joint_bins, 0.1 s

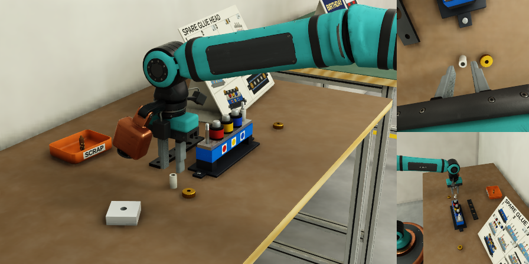R joints 11 -5 109 0 75 -87, 593 -103 56, 0 0 -100, -97 24 0, 30. Camera 205 878 573, 29 -87 -39, -95 -31 -1

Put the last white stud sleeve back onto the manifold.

128 128 130 128 126 128 69
